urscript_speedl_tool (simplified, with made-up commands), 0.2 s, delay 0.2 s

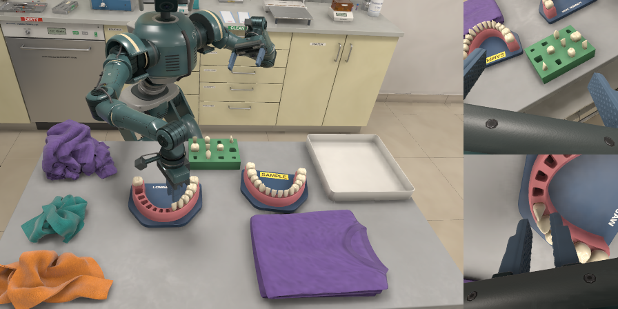R -109 759 753, -1 100 0, -55 0 84, 21. L 92 594 1288, -24 44 -86, -81 39 43, 110. Base. Camera 870, 5 62 78, 100 -8 0

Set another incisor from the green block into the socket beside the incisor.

right: speedl(in_tool([-0.190, 0.099, -0.014, 0.02, 0.00, -0.59]), a=5)
right: rq_move(200)
left: speedl(in_tool([0.000, 0.000, 0.000, 0.00, 0.00, 0.00]), a=5)
left: rq_move(0)
set_base([0.000, 0.000, 0.00])
